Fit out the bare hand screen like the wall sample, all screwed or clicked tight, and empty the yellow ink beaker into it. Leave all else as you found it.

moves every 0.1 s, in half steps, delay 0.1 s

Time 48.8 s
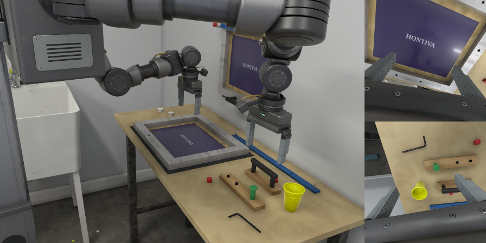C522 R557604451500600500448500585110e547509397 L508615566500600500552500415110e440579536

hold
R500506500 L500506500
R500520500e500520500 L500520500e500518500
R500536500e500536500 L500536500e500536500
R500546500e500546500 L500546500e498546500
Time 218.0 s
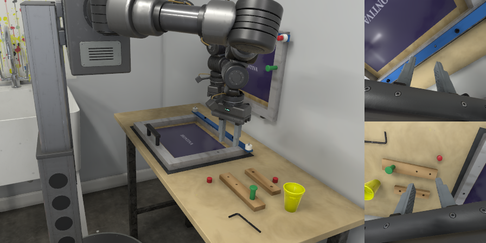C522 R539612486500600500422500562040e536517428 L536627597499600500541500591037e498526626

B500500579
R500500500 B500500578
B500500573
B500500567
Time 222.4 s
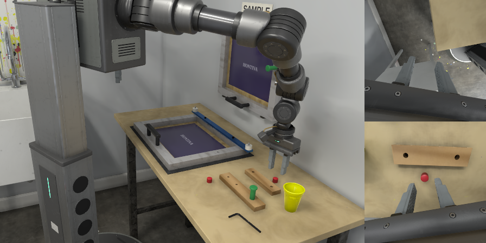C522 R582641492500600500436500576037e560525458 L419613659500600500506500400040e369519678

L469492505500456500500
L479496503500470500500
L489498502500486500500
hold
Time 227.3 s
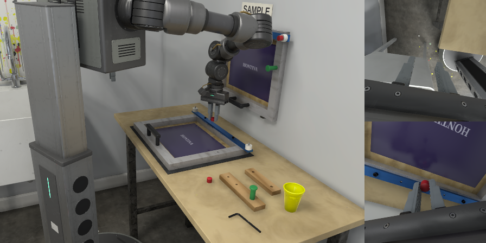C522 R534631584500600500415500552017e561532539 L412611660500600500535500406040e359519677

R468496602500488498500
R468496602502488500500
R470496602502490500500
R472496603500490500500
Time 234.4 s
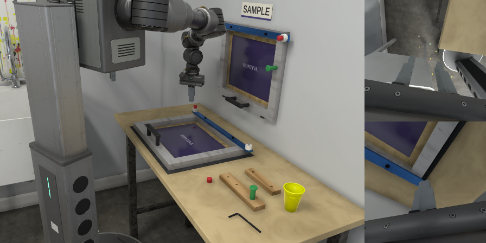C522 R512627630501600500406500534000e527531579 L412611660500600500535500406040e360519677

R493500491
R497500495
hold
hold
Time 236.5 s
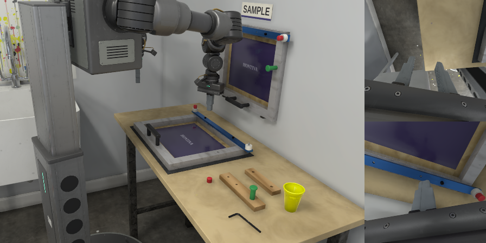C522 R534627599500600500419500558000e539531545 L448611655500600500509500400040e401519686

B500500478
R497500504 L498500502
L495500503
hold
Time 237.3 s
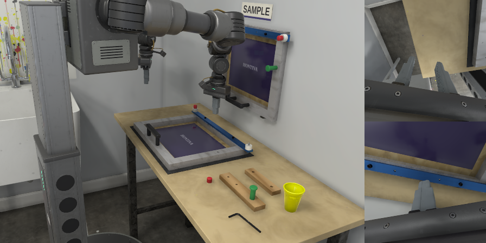C522 R538627590500600500423500564000e539531536 L456611653500600500501500400040e413519687

hold
hold
R497504473500500500538
R494508440500498500500
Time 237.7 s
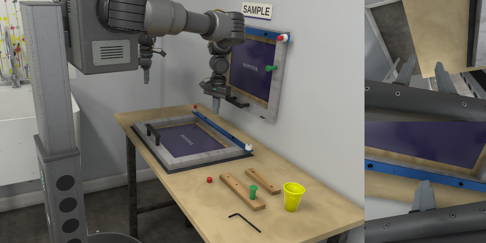C522 R539627590500600500423500564000e539531536 L456611653500600500501500400040e413519687

R491512413
R489512401500498500500
R488514394
R485516396500498502500e533506414
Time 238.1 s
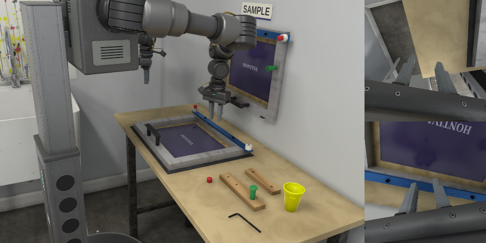C522 R537630573501600500422501563036e547533521 L457611653500600500501500400040e413519687

R485516396500496502500e529500414
R488514394
R488514394500498500500
R486514394500498500500
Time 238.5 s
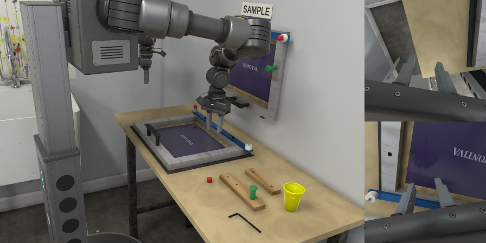C522 R534633551500600500421500561038e554534502 L456611653500600500501500400040e413519687

R485514396
R485516396498498502500
R487514396498496502500
R488514394500496500500e493502401
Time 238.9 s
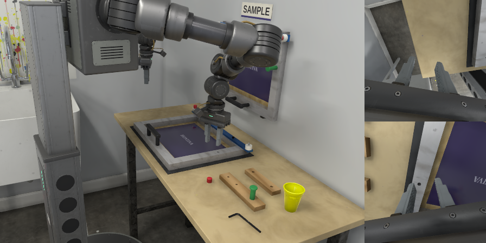C522 R530636528500600500420500560038e555536482 L457611653500600500501500400040e413519687

R488516394e487500398
R487514396500498500500
R487514398
R487512411500498500500
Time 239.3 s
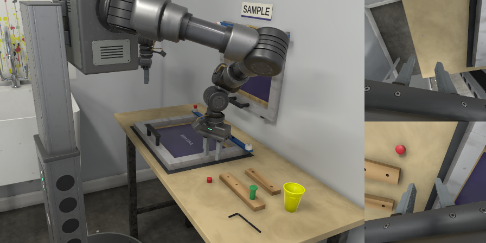C522 R528639506500600500419500558038e552537459 L457611653500600500501500400040e413519687

R491510432500498500500
R494506454
R498502477
hold
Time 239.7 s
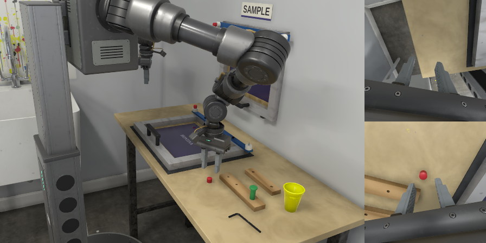C522 R526641490500600500418500557038e547537443 L456611653500600500501500400040e413519687

hold
hold
hold
hold
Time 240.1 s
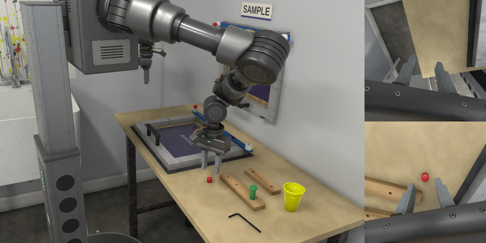C522 R525641489500600500418500557038e546537442 L457611653500600500501500400040e413519687

hold
L500498500
hold
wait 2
R498522498
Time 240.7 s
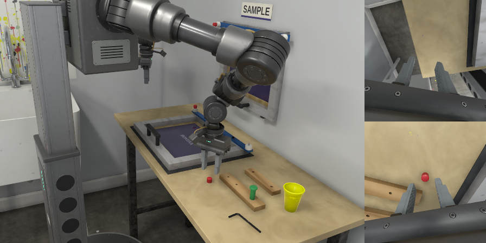C522 R525641489500600500418500557038e546537442 L457611653500600500501500400040e413519687

R497544495
R498546498500498500500
R500534500
R500520500e502508511
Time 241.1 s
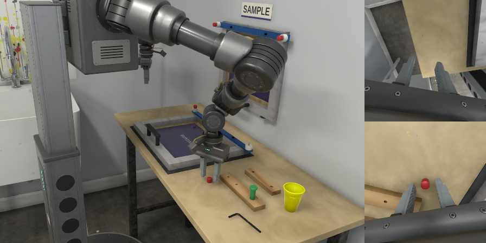C522 R525649489500600500418500557038e545541443 L457611653500600500501500400040e413519687

Re503500507 L498500500
hold
R500498500500500500462
hold
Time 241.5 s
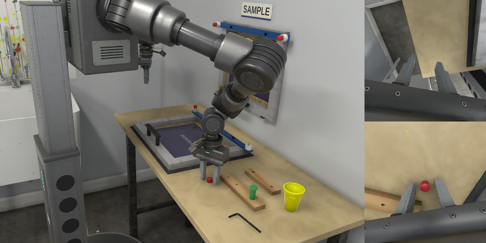C522 R525651489500600500418500557038e546542444 L456611653500600500501500400040e413519687

hold
hold
hold
hold
hold
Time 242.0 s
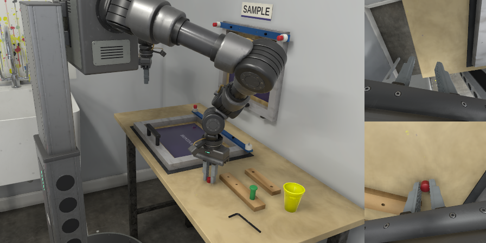C522 R525651489500600500418500557017e546542444 L456611653500600500501500400040e412519687

hold
R500490500
R504480503
R519468521 L500500500
R533462542
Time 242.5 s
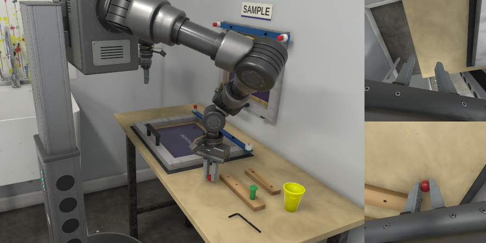C522 R526648490500600500418500557017e546541444 L456611653500600500501500400040e413519687

R551462559
R561468569
R566472576e527476568
R564474576e524476571
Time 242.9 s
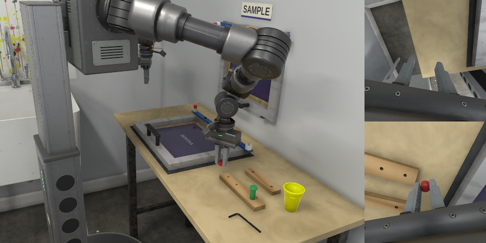C522 R537640503500600500418500557017e551536452 L456611653500600500501500400040e413519687

R566476576
R566476578
R564478576
R566476574
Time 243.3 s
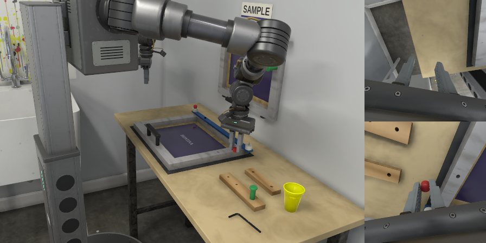C522 R552635520500600500418500557017e555532467 L456611653500600500501500400040e413519687

R561478569e507482568
R556480564
R544484550
R529490533
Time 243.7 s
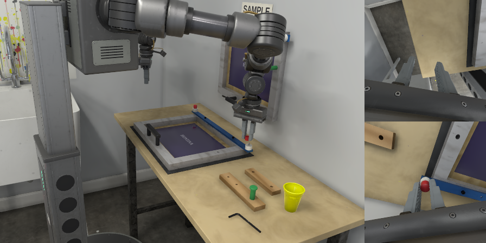C522 R565630534500600500418500557017e557529482 L456611653500600500501500400040e413519687

R514496515
R503498505
hold
hold
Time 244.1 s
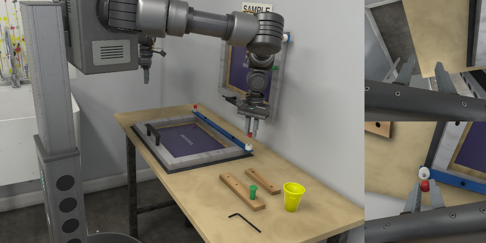C522 R567629537500600500418500557017e556528487 L456611653500600500501500400040e413519687

R497514493500502500500
R494526487
R494526487
R497518493
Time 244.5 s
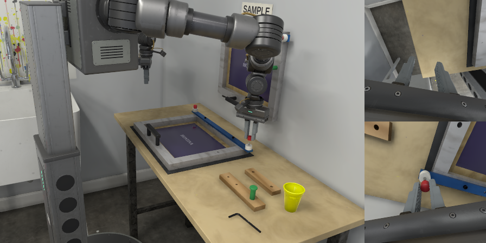C522 R566633536500600500418500558017e556530486 L456611653500600500501500400040e413519687

R498514498
R498512500
hold
hold
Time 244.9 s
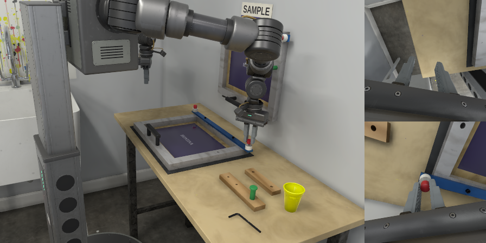C522 R566636535500600500418500558017e556532485 L456611653500600500501500400040e413519687

hold
R500506500
R500512500500500500512
R500510500
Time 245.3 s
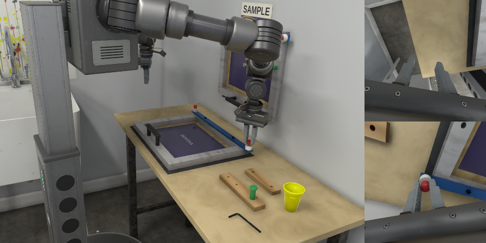C522 R566637535500600500418500558017e556533486 L456611653500600500501500400040e413519687

hold
hold
R500496500
R500482500
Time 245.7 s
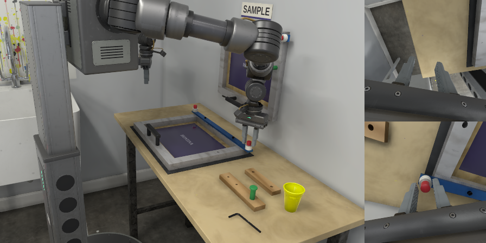C522 R566638535500600500418500558029e556534486 L456611653500600500501500400040e413519687

R500470500
R500476500
hold
hold
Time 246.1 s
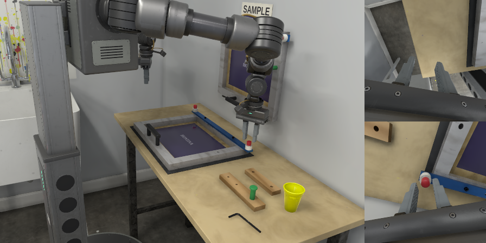C522 R566633535500600500418500558029e556531485 L456611653500600500501500400040e413519687

R500500500500500500471
hold
hold
hold
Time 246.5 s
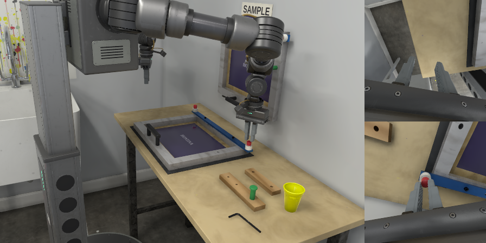C522 R566633535500600500418500558005e556531485 L456611653500600500501500400040e413519687

R500502500
R500510500
R500518500
R500522500e498508510
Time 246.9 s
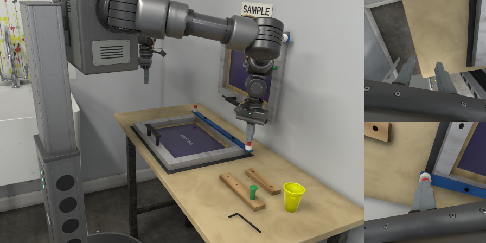C522 R566634535500600500418500558000e556532485 L456611653500600500501500400040e413519687

R500528500
R500530500
hold
hold
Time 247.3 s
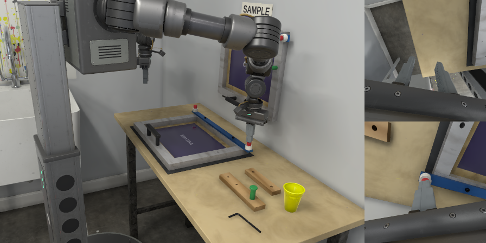C522 R566635535501600500418501558000e556532486 L455611652501600500501500400040e413519687

hold
hold
L510500502
L511502504
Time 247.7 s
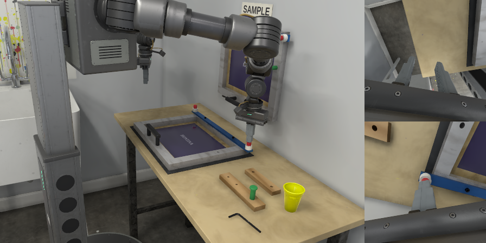C522 R566635535501600500418501558000e556531486 L456611652501600500501500400040e413519687

L511502504
hold
hold
R500508500
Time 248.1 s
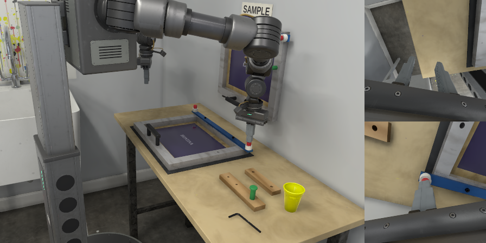C522 R566635535501600500418501558000e556531486 L457611653500600500501500400040e413519687

R499488494500500502540
R495476471500500502540
R492470442500500500540
R486480414500500500528
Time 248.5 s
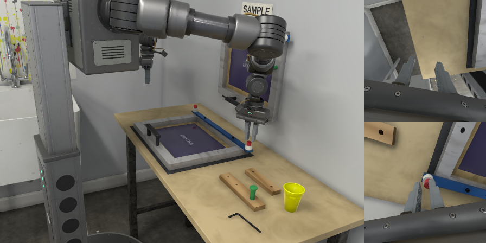C522 R566632532500600499418500558023e556530483 L458612653500600500501500400040e413519687

R484492402
R487500400e488488405 L500500498
R487504400e483488408
R487506400e477490407
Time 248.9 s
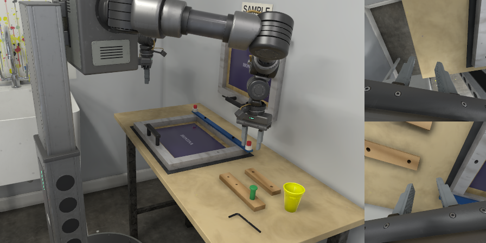C522 R563630511500600500418500558044e555527463 L457611653500600500501500400040e413519687

R485504400
R485504398
R485504398
R487506400
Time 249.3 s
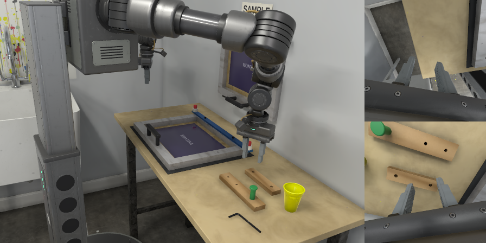C522 R559631489500600500418500558044e549525443 L457611653500600500501500400040e413519687

R487506400
R486504406
R486504414
R491504436
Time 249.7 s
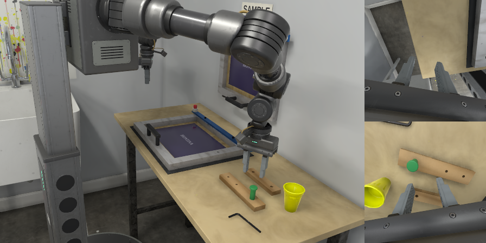C522 R556632468500600500418500558044e539524426 L457611653500600500501500400040e413519687

R495502459
R497500479
R499500494500500500500
hold
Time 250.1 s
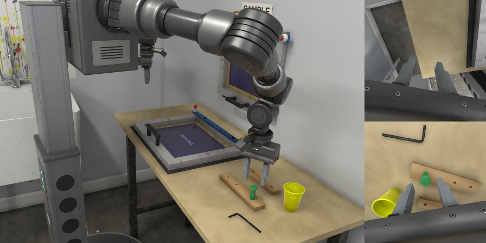C522 R555632460500600500418500558044e533524419 L457611653500600500501500400040e413519687

hold
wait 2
L498500500
L494500499
hold
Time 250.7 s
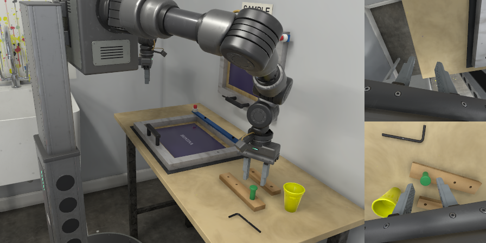C522 R555632460500600500418500558044e533524418 L457611653500600500501500400040e413519687

R500500500
hold
hold
R500524500
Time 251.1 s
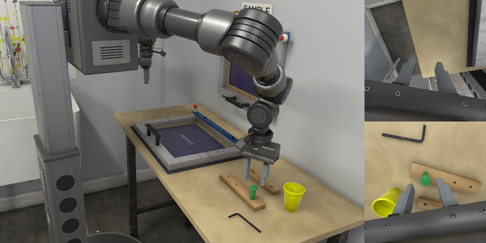C522 R555632460500600500418500558044e533524418 L456611653500600500501500400040e413519687

R500546502e517514521
R500546502e518512523
R502534502e511512516
R502518500
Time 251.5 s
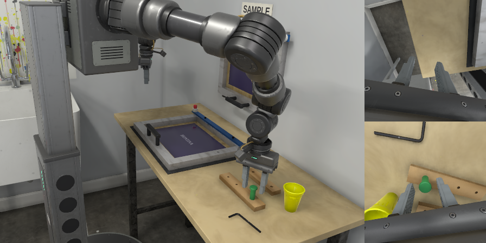C522 R555640460500600500418500558044e536526422 L457611653500600500501500400040e412519687

hold
R500500500
R498500500500500500460
R500500500500500500460
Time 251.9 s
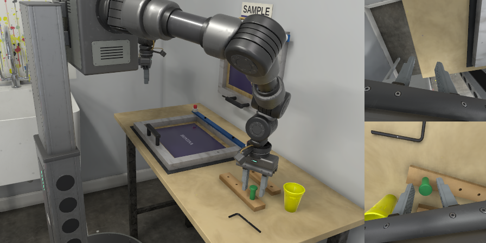C522 R555642460500600500418500558044e536527423 L456611653500600500501500400040e413519687

R500500500500500500460
R500500500500500500467
hold
hold
hold
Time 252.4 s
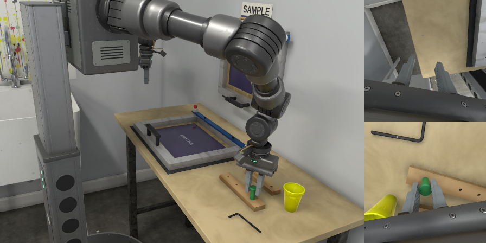C522 R555642460500600500418500558022e536527423 L456611653500600500501500400040e413519687

hold
R500494500
R500488500
R500482500
R497476506
R490470533
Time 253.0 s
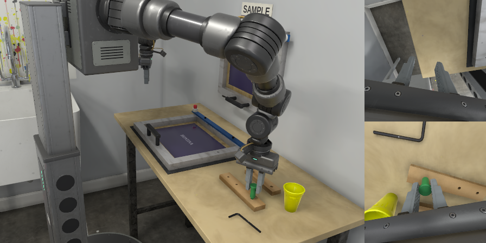C522 R556640460500600500418500558022e536526422 L457611653500600500501500400040e413519687

R485468566
R478476594 L500500500
R474484607
R471490611e551506584
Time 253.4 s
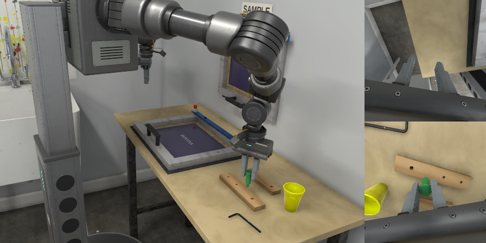C522 R553634473500600500418500558022e540525427 L456611653500600500501500400040e413519687

R471494609e549506594
R471494611e544512599
R471494609e537512602
R471494611e532512609
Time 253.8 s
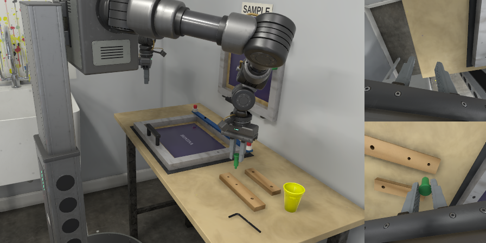C522 R547632497500600500418500558022e550527447 L457611653500600500501500400040e413519687

R471494611e525510614
R472496605e518506609
R475496597e511504601
R481496576
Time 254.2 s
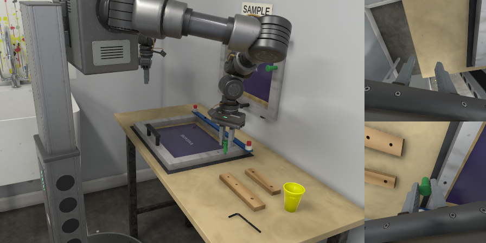C522 R540631520500600499418500558022e556530471 L457611653500600500501500400040e413519687

R487496551
R492498525
hold
hold
